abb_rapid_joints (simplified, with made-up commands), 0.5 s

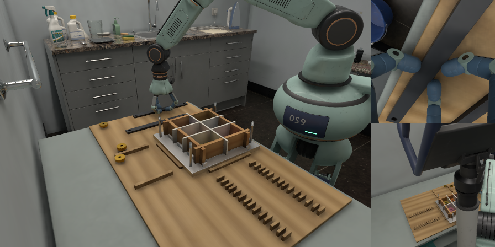R joints 59 58 80 8 39 -140, 279 -511 7, -1 -1 -100, 25 97 -1, 25, tips 0 -24 131, 15 10 129, -15 10 129. Torso joints 291. Base. Camera 900 217 446, -64 -61 -46, -69 73 -1
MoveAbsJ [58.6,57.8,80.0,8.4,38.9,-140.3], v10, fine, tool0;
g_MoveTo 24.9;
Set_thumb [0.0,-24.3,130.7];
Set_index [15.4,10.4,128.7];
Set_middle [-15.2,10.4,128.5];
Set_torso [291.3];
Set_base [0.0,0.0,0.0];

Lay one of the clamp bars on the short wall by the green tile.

MoveAbsJ [56.8,50.2,87.2,8.7,39.8,-138.2], v150, fine, tool0;
g_MoveTo 6.9;
Set_thumb [0.0,-15.4,128.1];
Set_index [9.8,5.0,127.3];
Set_middle [-9.2,5.5,127.3];
Set_base [-0.1,-0.1,0.0];
